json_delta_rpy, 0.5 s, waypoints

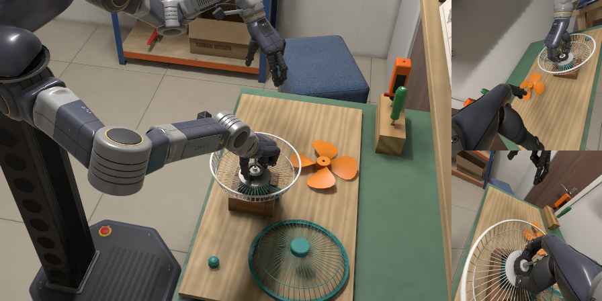R 512 -16 122, 0 0 -100, 49 87 0, 41, tips 15 18 124, 24 74 125, 7 75 125, -10 41 58, -21 40 52. L 481 258 217, 0 -1 -100, -81 58 0, 96, tips 15 12 123, 24 -106 124, 7 -106 125, -10 -40 66, -21 -39 60. Base. Camera 641 -917 1052, -16 70 -69, 98 22 0

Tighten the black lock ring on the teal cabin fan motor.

{"right": {"position": {"x": 0.1, "y": -1.2, "z": 0.3}, "rotation": {"roll": 0.0, "pitch": -0.1, "yaw": -25.1}, "grip": 0.27, "thumb": {"thumb_x": 2.3, "thumb_y": 23.0, "thumb_z": -4.9}, "index": {"index_x": -1.0, "index_y": -11.8, "index_z": -2.0}, "middle": {"middle_x": -0.6, "middle_y": -12.2, "middle_z": -4.1}, "ring": {"ring_x": -0.1, "ring_y": 0.3, "ring_z": -0.5}, "little": {"little_x": 0.1, "little_y": 0.7, "little_z": -0.7}}, "left": {"position": {"x": -0.1, "y": -0.6, "z": 0.5}, "rotation": {"roll": 0.0, "pitch": -0.1, "yaw": 0.0}, "thumb": {"thumb_x": 0.0, "thumb_y": 0.1, "thumb_z": 0.3}, "index": {"index_x": -0.1, "index_y": -0.2, "index_z": 0.5}, "middle": {"middle_x": -0.6, "middle_y": 0.1, "middle_z": 0.3}, "ring": {"ring_x": 0.0, "ring_y": 0.1, "ring_z": -0.2}, "little": {"little_x": -0.6, "little_y": 0.4, "little_z": 0.7}}, "base": {"forward": -0.2, "left": -0.1, "turn_left": 0.0}}
